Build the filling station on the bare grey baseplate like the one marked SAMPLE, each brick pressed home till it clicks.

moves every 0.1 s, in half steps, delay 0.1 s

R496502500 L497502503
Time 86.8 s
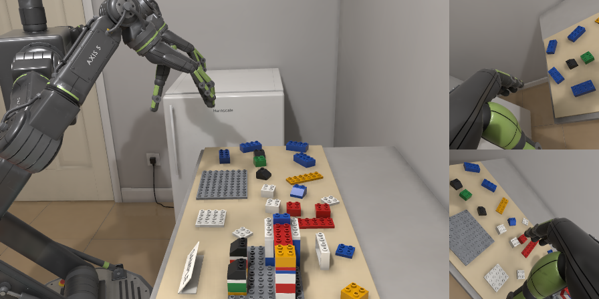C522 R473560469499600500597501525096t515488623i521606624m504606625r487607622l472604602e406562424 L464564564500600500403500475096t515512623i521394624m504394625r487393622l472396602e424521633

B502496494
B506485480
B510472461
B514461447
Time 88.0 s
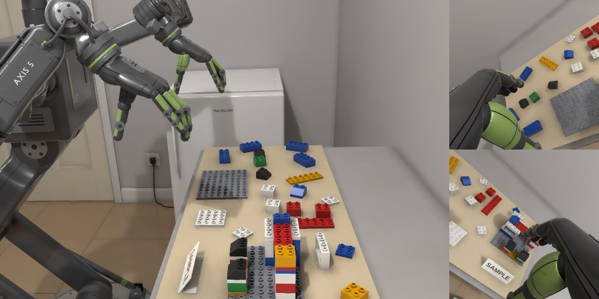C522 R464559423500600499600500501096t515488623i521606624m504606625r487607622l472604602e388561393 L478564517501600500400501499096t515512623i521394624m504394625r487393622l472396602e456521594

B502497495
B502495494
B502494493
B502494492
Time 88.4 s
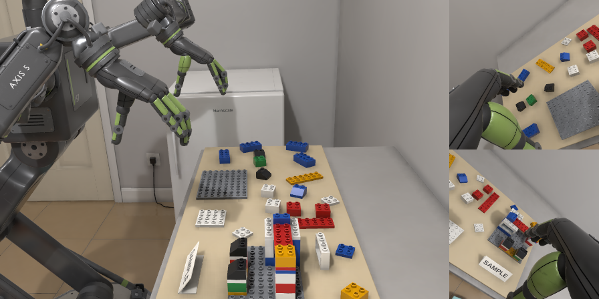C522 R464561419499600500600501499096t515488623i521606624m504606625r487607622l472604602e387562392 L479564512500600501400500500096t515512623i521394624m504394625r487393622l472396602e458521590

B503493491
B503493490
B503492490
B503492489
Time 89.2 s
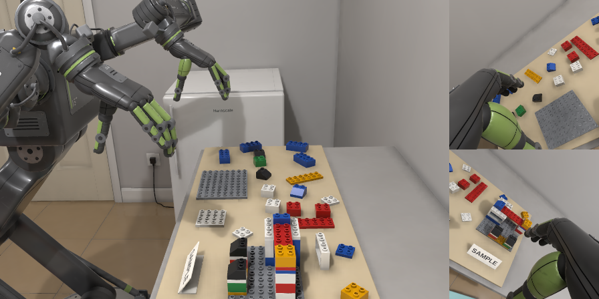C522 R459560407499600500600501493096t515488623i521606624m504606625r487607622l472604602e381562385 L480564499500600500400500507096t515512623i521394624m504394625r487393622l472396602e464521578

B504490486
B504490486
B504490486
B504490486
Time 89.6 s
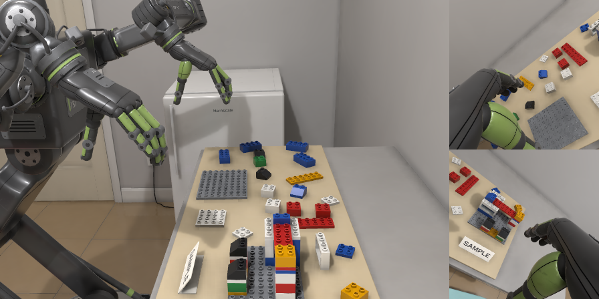C522 R456560399499600500599501489096t515488623i521606624m504606625r487607622l472604602e377562380 L481564491500600500401500511096t515512623i521394624m504394625r487393622l472396602e468521570

B504490486
B503490486
B503490487
B504490487
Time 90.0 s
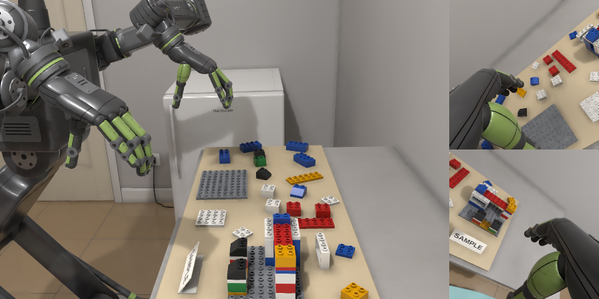C522 R452560391499600500599501485096t515488623i521606624m504606625r487607622l472604602e373562376 L481564482500600500401500515096t515512623i521394624m504394625r487393622l472396602e471521562

B504491488
B503492488
B503493489
B503493490
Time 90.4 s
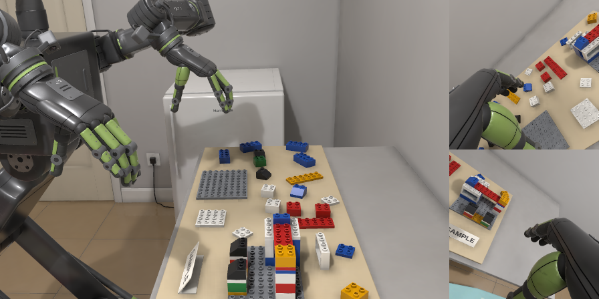C522 R449560385499600500598501481096t515488623i521606624m504606625r487607622l472604602e369562372 L481564474500600500402500519096t515512623i521394624m504394625r487393622l472396602e474521554

B503493491
B502494492
B502495493
B502496494
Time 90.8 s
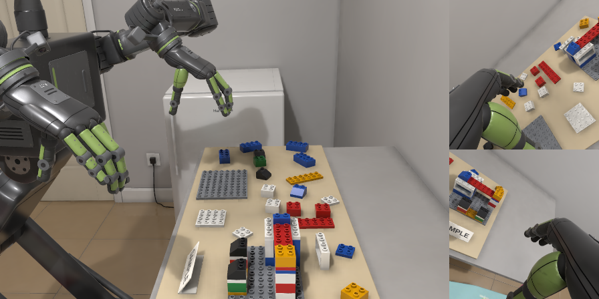C522 R446560380499600500598501478096t515488623i521606624m504606625r487607622l472604602e365562369 L481564468500600500402500521096t515512623i521394624m504394625r487393622l472396602e476521549

B501497496
B501498497
B501498498
hold
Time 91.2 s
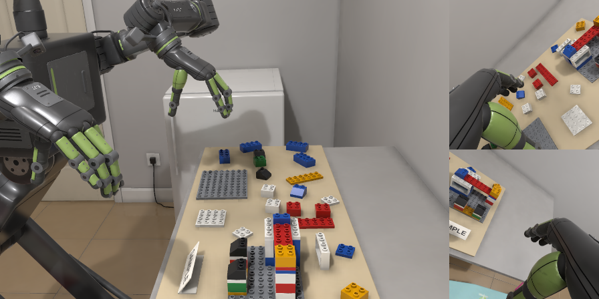C522 R445560378499600500597501477096t515488623i521606624m504606625r487607622l472604602e364562368 L481564466500600500403500522096t515512623i521394624m504394625r487393622l472396602e477521546

hold
hold
hold
R497502503
L498502504
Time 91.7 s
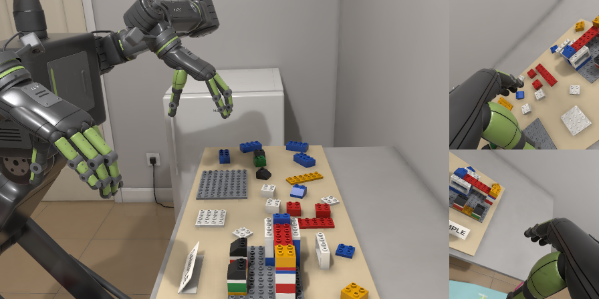C522 R445560378499600500597501477096t515488623i521606624m504606625r487607622l472604602e364562368 L481564466500600500403500522096t515512623i521394624m504394625r487393622l472396602e477521545

hold
hold
L497500503
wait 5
R495502502 L498502504
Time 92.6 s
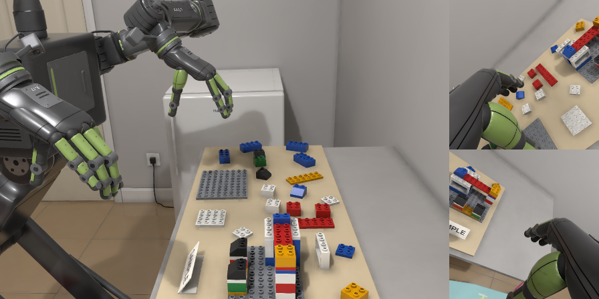C522 R445560377499600500597501477096t515488623i521606624m504606625r487607622l472604602e364562368 L481564466500600500403500522096t515512623i521394624m504394625r487393622l472396602e477521545

hold
R497500503
L497500503
hold
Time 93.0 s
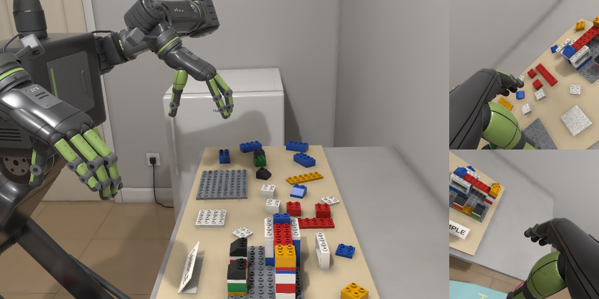C522 R445561377499600500597501477096t515488623i521606624m504606625r487607622l472604602e364562368 L481564466500600500403500522096t515512623i521394624m504394625r487393622l472396602e477521545

hold
Lr500504501
Li501500500m501500500r500524499l501512505
Li502500500m502500500r501558481l504543504
Lr502561455l507563481
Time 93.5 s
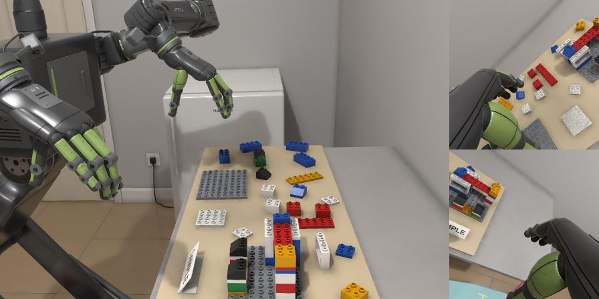C522 R445561377499600500597501477096t515488623i521606624m504606625r487607622l472604602e364562368 L481564466500600500403500522096t515512623i522394624m504394625r487408622l472402605e477521545

Li502500500r503540449l506551455
Ll503524457
Ll500502476
Ll500500494
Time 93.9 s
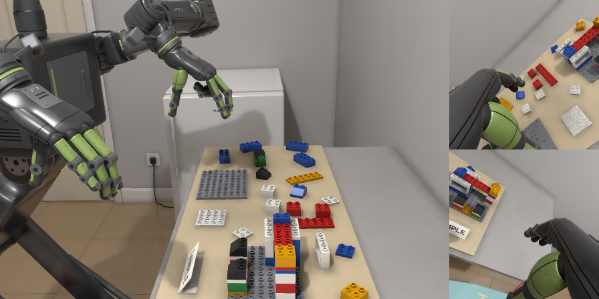C522 R445561377499600500597501477096t515488623i521606624m504606625r487607622l472604602e364562368 L481564466500600500403500522096t515512623i524395624m506394625r490460571l479462565e477521545

Lr500500496l501500496
Rr500497501
Ri501500500m501500500r500476499l501488505 Lr500500498
Ri502500500m502500500r501442481l504457504 Lr500500499
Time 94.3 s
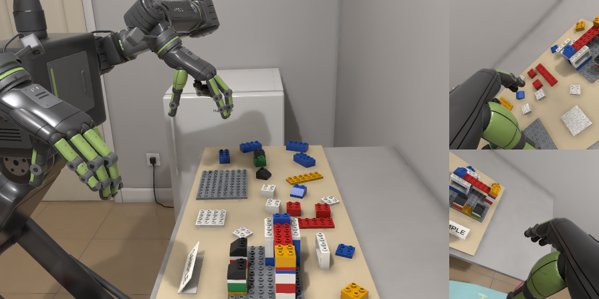C522 R445561377499600500597501477096t515488623i521606624m504606625r487605622l472604602e364562368 L481564466500600500403500522096t515512623i524395624m506394625r490460566l479461560e477521545

Rr502439455l507437481
Ri502500500r503460449l506449455
Rl503476457
Rl500498476
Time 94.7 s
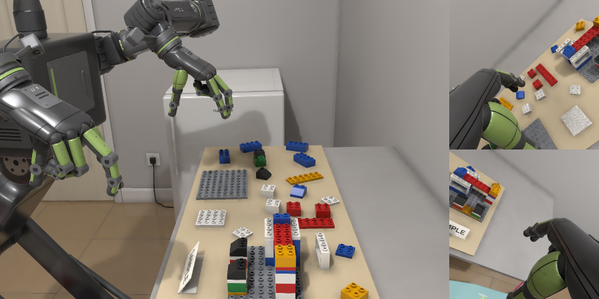C522 R445561377499600500597501477096t515488623i523605624m506606625r490540576l479538576e364562368 L481564466500600500403500522096t515512623i524395624m506394625r490460566l479461560e477521545

Rl500500494
Rr500500496l501500496
Re506490496
Rr500500498e517498497
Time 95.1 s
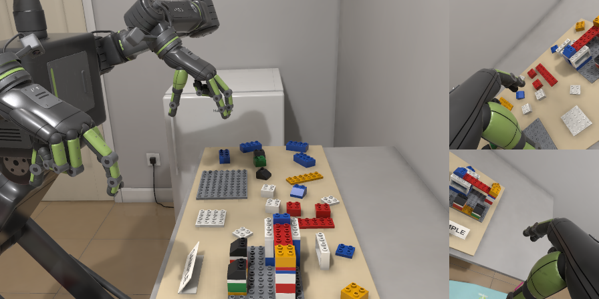C522 R445561377499600500597501477096t515488623i524605624m506606625r490540568l479538561e364562368 L481564466500600500403500522096t515512623i524395624m506394625r490460566l479461560e477521545

Rr500500499e523504497
Re519504498
Rt500502501i500497501m500498500e521506498 Lt500498501i500503501m500502500
R503508512500496500500t500512501i500485501m500488500e524510500 L502506514t500488501i500515501m500512500
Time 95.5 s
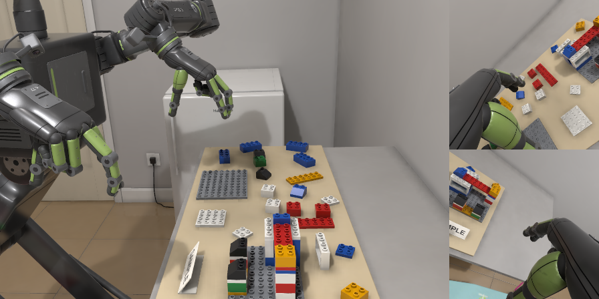C522 R445561377499600500597501477096t515488623i524605624m506606625r490540566l479539560e368566368 L481564466500600500403500522096t515512623i524395624m506394625r490460566l479461560e477521545

R514520526500490500500e518504499 L513514530
R534532546500478500500t500514501i500489500m500488500e515492496 L530522555500502500500t500486501i500511500m500512500
R550542567500468500500t500512500i500490500m500488500e517482492 L543526579t500488500i500510500m500512500
R560546580500460500500t500513500i500489500m500488500e530480492 L551526596500502500500t500487500i500510500m500512500
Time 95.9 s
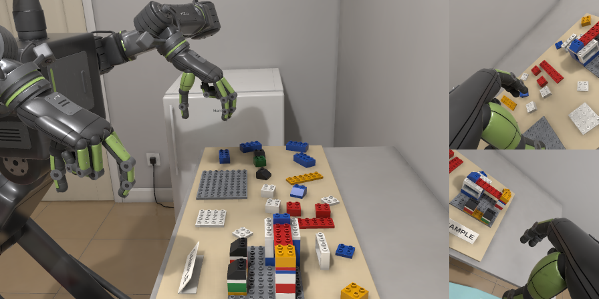C522 R450566384499600500599501488075t515502624i524590626m506593625r490540566l479539560e372569369 L486568474500600501403500523075t515498624i524410626m506407625r490460566l479461560e478523552

R567546588501458498500t500512500i500489500m500488500 L554526602500504500500t500493500i500504500m500507500
R571546590501456498500t500501500i500500499m501496500 L556526603500504500500t500488499i500505499m500505499r500499499l500499498
R575546590499454497500t500509499i500497499m500495499r500501499l500501499 L557526606t500498500i500502500m500502500r500499500l500500499
R576544592502454496500t500503500i500496500m500495500r500501500 L559526606500502500500t501486498i499509499m500508499r500499498l500500498e463534600
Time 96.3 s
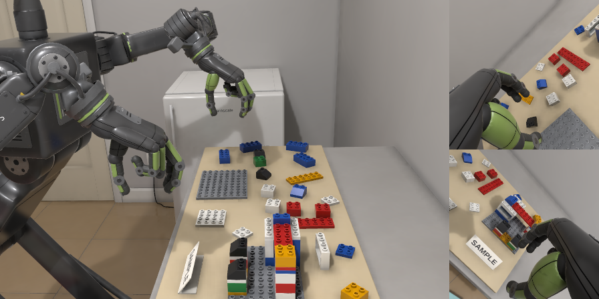C522 R466576402498600499598502520054t515512625i524581625m506581625r490540566l479539560e382567368 L498573495500600500403500526052t515486624i524418625m506417625r490460566l479461559e475530576

R577542595502454496500m500495500 L559526606500504500500t500501500i500501500m501500500r500500501l500500501e457528588
R576542594501454498500t500506500i500496500m500497500 L558526608t500503500m500501500
R576542594501454498500t501519497i499491499m500491498r500500497l500500498 L558528608500502500500t499507501
R576542592501454498500t500506499i500497499m500497499r500500499l500499500 L553528599500504500500
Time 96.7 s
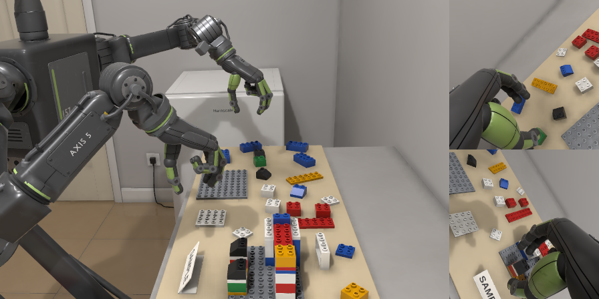C522 R483585422499600499585501552042t515519624i524575625m506576625r490541566l479540559e404578377 L511579518500600500404500528049t515484624i524421625m506420625r490460566l479461559e465537598

R576544592501454498500t500495500i500502500m500501500r500500501l500499501 L543528584
R575546590501454498500 L531526561
R575546590501456498500m500503501l500500501 L520526538
R576550588501456498500 L509518519
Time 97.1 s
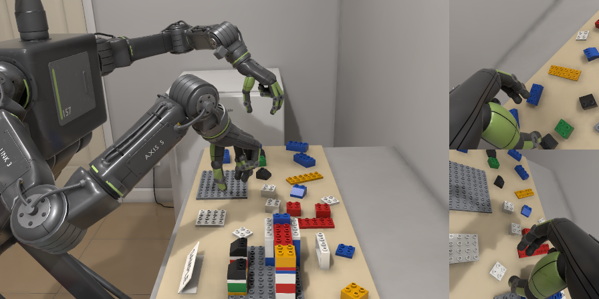C522 R500595442499600499562501578041t515519624i524575625m506575625r490540566l479539560e424582391 L520584534500600500404500529051t515487624i524420625m506420625r490460566l479461560e456542609

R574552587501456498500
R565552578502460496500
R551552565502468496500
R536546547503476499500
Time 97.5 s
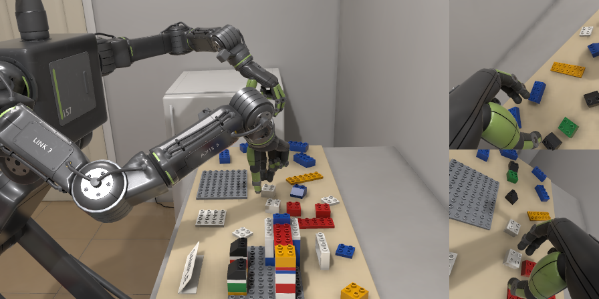C522 R516606460500600499535501594043t515517624i524576625m506576625r490541566l479539560e440580409 L521586536500600500404500529051t515487624i524420625m506420625r490460566l479461560e455543610

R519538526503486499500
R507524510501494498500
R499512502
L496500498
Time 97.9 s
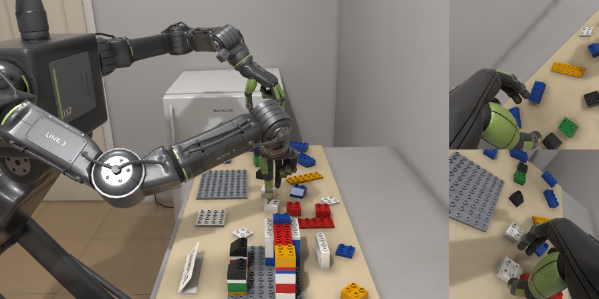C522 R520613466500600499526501597043t515517624i524576625m506576625r490541566l479539560e445578419 L521586536500600500404500529051t515487624i524420625m506420625r490460566l479461560e455543610

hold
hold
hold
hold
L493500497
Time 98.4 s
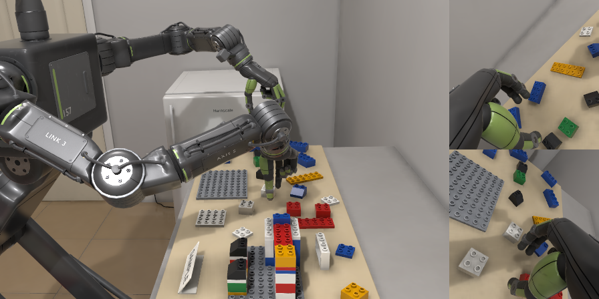C522 R521613466500600499526501596043t515517624i524576625m506576625r490541566l479539560e445578419 L521586536500600500404500529051t515487624i524420625m506420625r490460566l479461560e455543610

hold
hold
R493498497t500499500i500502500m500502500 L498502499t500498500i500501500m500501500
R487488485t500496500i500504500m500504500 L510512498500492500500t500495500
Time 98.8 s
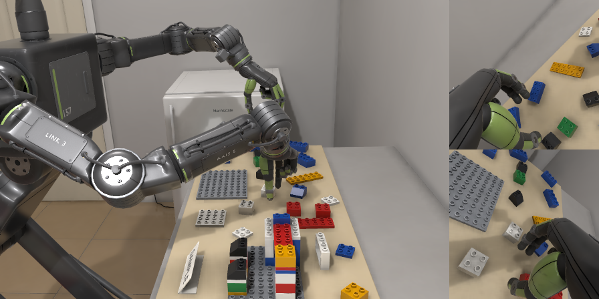C522 R521613466500600499526501596043t515517624i524576625m506576625r490541566l479539560e445579419 L521586536500600500404500529051t515487624i524420625m506420625r490460566l479461560e455543610

R479476468 L525526494500480500500t501486498i499506499m500506499r500500498l500500498e536506464
R467466443 L547540489500462500500t500495499i500502500m500502500r500500499l500501500e552508445
R453460421 L566552486500448500500t501487498i500507500m500507499r500500498l500500498e565514426
R444460406 L576562484501438498500t499505501i501500501m500500501r500500501l500500501
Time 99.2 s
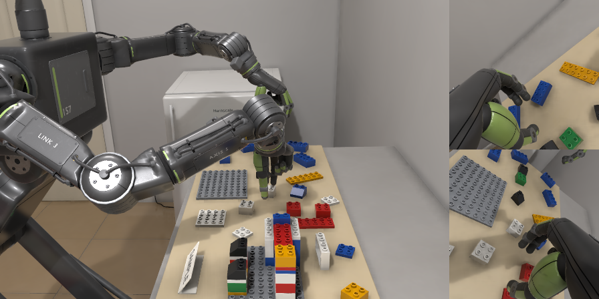C522 R516607457500600499526501596050t515514624i524579625m506580625r490541566l479539560e442578413 L529592535499600500400499509038t515477623i523424625m506424625r490460565l479461559e460543605

R440456400500498500500 L580562484501434498500
R439458399 L569560488501442498500
R439460399 L555558490501454498500t500504500
R437460398 L536548494501468498500
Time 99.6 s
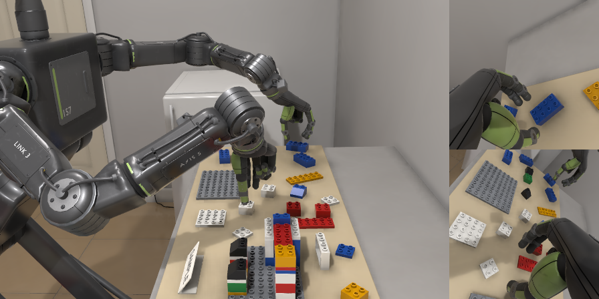C522 R504598436501600499526500597051t515514624i524580625m506580625r490541566l479539560e433578398 L546605532500600500406500466041t515481624i524425626m506424625r490460566l479461559e472548588

R438458401 L516536499501482498500
R445462413 L504520500
R456468429
R468476450
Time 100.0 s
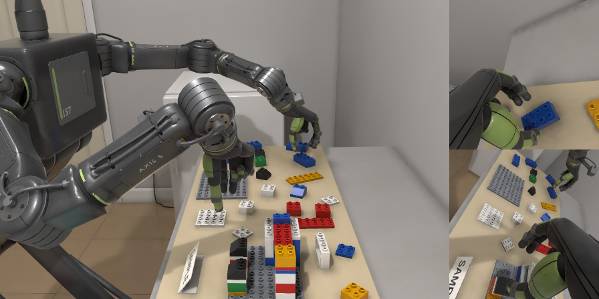C522 R492589416501600500526500597051t515514624i524580625m506580625r490541566l479539560e422575386 L550612531500600500410500455043t515482624i524425626m506424625r490460566l479461560e475552580

R480484467
R490492484
hold
hold
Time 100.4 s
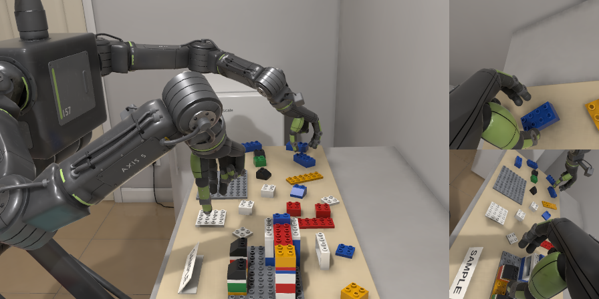C522 R489586409500600500526500597051t515514624i524580625m506580625r490541566l479539560e418573382 L550612531500600500410500456043t515482624i524425626m506424625r490460566l479461560e475552580

L495500502
R495500502
hold
L497500503
hold
L497500503
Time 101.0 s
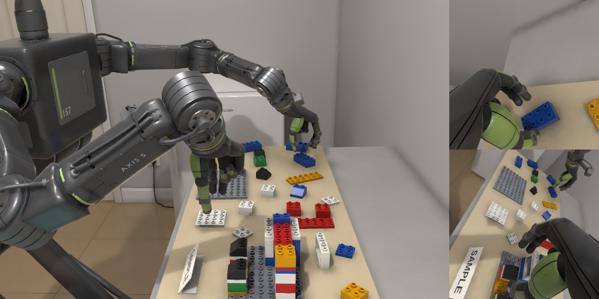C522 R489586409500600500526500597051t515514624i524580625m506580625r490541566l479539560e418573382 L550612531500600500410500456043t515482624i524425626m506424625r490460566l479461560e475552580

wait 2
R497500503500498500500
L497514503
L498538504
L499550502e507524470
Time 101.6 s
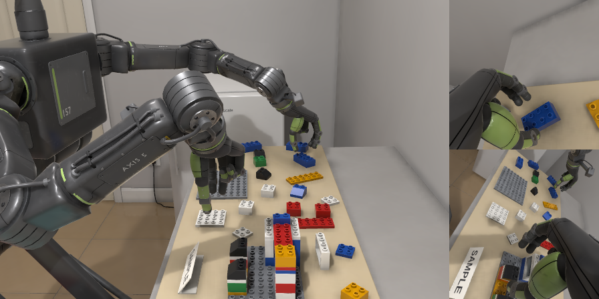C522 R489586409500600500525500597051t515514624i524580625m506580625r490541566l479539560e419573382 L550612531500600500410500456043t515482624i524425626m506424625r490460566l479461560e475553580

L499544502498502499500e510520469
L497532501
L495522502500500500500
L496512500
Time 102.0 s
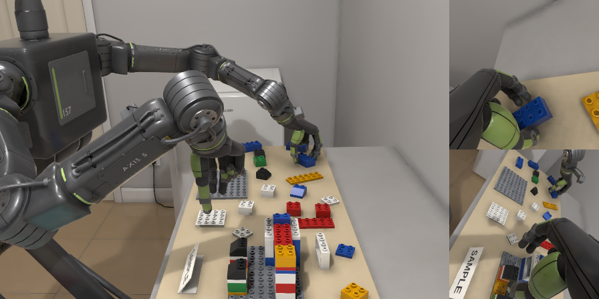C522 R489586409500600500525500597051t515514624i524580625m506580625r490541566l479539560e419572382 L551622532500600500410500456043t515482624i524425626m506424625r490460566l479461560e475556579

R497502501 Li500499500
Lm501500500
hold
Lt501500501i499499500m501499500
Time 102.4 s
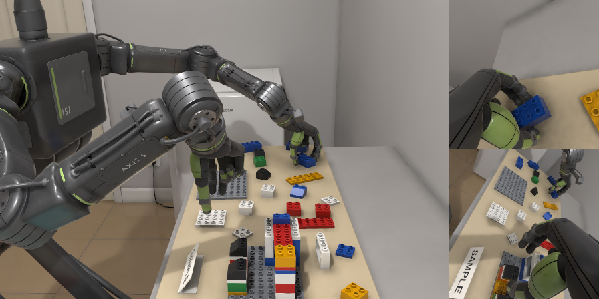C522 R489586409500600500525500597051t515514624i524580625m506580625r490541566l479539560e419573382 L551622532501600500410500456043t515483624i524425625m506424625r490460566l479461560e475557579

L495502502t500495500i500505500m500505500
L495492502
L495488502t500495500
Lt500496500i500505500m500505500
